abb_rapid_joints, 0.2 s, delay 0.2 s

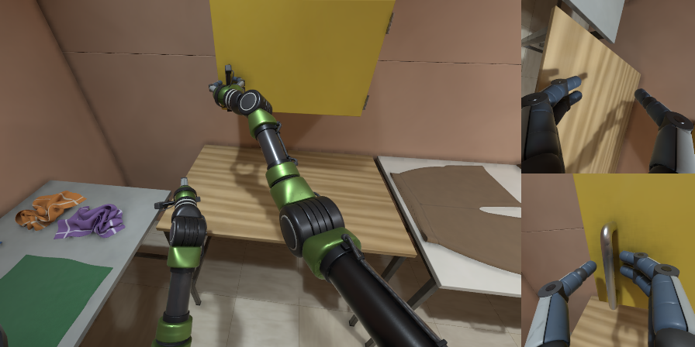R joints -28 71 45 50 -37 46, 893 228 1230, 96 26 0, 26 -97 0, 32, tips 0 -25 146, 12 24 147, -12 24 147. L joints 3 3 124 146 41 18, 631 340 921, 67 41 -62, 62 16 77, 76, tips 0 47 146, 12 -45 147, -12 -45 147. Torso joints 458. Base. Head 7 39. Camera 120 13 1475, 77 10 -63, 13 -99 0
T_ROB_R: MoveAbsJ [-27.6,71.3,44.8,50.0,-37.2,46.5], vmax, fine, tool0;
T_ROB_R: g_MoveTo 32.4;
T_ROB_R: Set_thumb [0.0,-25.3,145.8];
T_ROB_R: Set_index [11.5,24.3,146.7];
T_ROB_R: Set_middle [-11.5,24.2,146.8];
T_ROB_L: MoveAbsJ [2.6,3.4,124.1,145.7,41.2,18.3], vmax, fine, tool0;
T_ROB_L: g_MoveTo 75.5;
T_ROB_L: Set_thumb [0.0,47.2,145.5];
T_ROB_L: Set_index [11.5,-45.5,146.6];
T_ROB_L: Set_middle [-11.5,-45.4,146.6];
Set_torso [458.2];
Set_base [0.0,0.0,0.0];
Set_head [7.3,39.0];

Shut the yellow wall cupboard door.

T_ROB_R: MoveAbsJ [-27.7,70.5,46.5,49.0,-37.8,47.7], vmax, fine, tool0;
T_ROB_R: g_MoveTo 38.5;
T_ROB_R: Set_thumb [0.0,-28.4,145.8];
T_ROB_R: Set_index [11.5,27.5,146.7];
T_ROB_R: Set_middle [-11.5,27.4,146.8];
T_ROB_L: g_MoveTo 75.7;
T_ROB_L: Set_thumb [0.0,46.6,145.5];
T_ROB_L: Set_index [11.5,-45.6,146.6];
T_ROB_L: Set_middle [-11.5,-45.7,146.6];
Set_base [0.1,0.0,0.0];
